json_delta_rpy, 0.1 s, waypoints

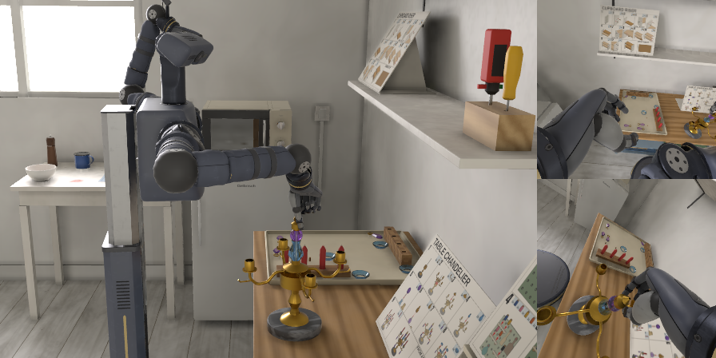R 375 -320 303, -1 -1 -100, 42 91 -2, 6, tips 4 33 123, 18 63 125, 7 45 70, -10 41 63, -21 41 56. L 122 380 686, 17 -62 -77, -97 -26 -1, 27, tips 15 -18 124, 15 -76 125, 6 -44 74, -10 -40 66, -21 -39 59. Base. Camera 107 -1798 829, 12 96 -26, 99 -12 1

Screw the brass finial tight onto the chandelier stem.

{"right": {"position": {"x": -3.1, "y": 0.1, "z": 1.7}, "rotation": {"roll": -0.2, "pitch": 0.1, "yaw": -0.2}, "grip": 0.00, "thumb": {"thumb_x": 10.3, "thumb_y": 10.8, "thumb_z": -2.9}, "index": {"index_x": -1.2, "index_y": -11.3, "index_z": -4.6}, "middle": {"middle_x": 0.0, "middle_y": 0.0, "middle_z": -0.8}, "ring": {"ring_x": -0.1, "ring_y": 0.0, "ring_z": -0.8}, "little": {"little_x": -0.5, "little_y": 0.0, "little_z": 0.1}}, "left": {"position": {"x": -2.8, "y": 0.3, "z": 0.4}, "rotation": {"roll": 0.0, "pitch": -0.1, "yaw": 0.0}, "grip": 0.29, "thumb": {"thumb_x": -0.1, "thumb_y": -0.1, "thumb_z": 0.0}, "index": {"index_x": 0.1, "index_y": 0.7, "index_z": 0.0}, "middle": {"middle_x": 0.0, "middle_y": 0.0, "middle_z": 0.1}, "ring": {"ring_x": 0.0, "ring_y": 0.0, "ring_z": -0.6}, "little": {"little_x": 0.8, "little_y": -0.2, "little_z": 0.2}}, "base": {"forward": -0.1, "left": 0.0, "turn_left": -0.1}}
